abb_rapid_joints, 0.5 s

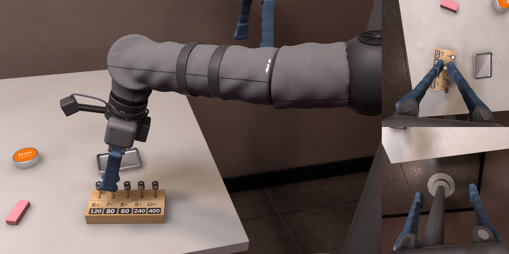R joints 94 43 -78 127 -122 124 -139, 389 -148 254, 0 0 -100, 0 -100 0, 124. L joints 82 2 -93 45 -126 81 -172, 731 3 77, 27 -6 -96, -26 -97 -1, 10. Camera 730 565 566, -23 -80 -56, -96 27 0
T_ROB_R: MoveAbsJ [94.0,43.4,-78.5,126.5,-122.2,123.8,-138.7], vmax, fine, tool0;
T_ROB_R: g_MoveTo 124.0;
T_ROB_L: MoveAbsJ [82.0,2.1,-92.5,45.2,-125.6,81.1,-172.4], vmax, fine, tool0;
T_ROB_L: g_MoveTo 10.4;

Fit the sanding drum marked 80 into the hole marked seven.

T_ROB_L: MoveAbsJ [82.4,2.9,-95.9,44.7,-121.7,78.5,-172.5], vmax, fine, tool0;
T_ROB_L: g_MoveTo 0.0;
